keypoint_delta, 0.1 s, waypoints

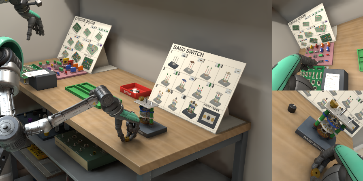R -31 668 1314, 0 100 0, 80 0 61, 13, tips 15 33 124, 24 61 125, 6 62 125, -10 40 60, -21 40 55. L -479 397 1845, 0 100 0, -32 0 -95, 96, tips 15 12 123, 21 -106 124, 4 -106 125, -13 -107 122, -28 -104 102. Base. Camera 1525, 0 34 94, 100 -1 0

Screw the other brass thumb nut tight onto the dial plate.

R500485500511500508489500492t501512496i499494498m500495498r500501497l500500499 L500500500 B500500500
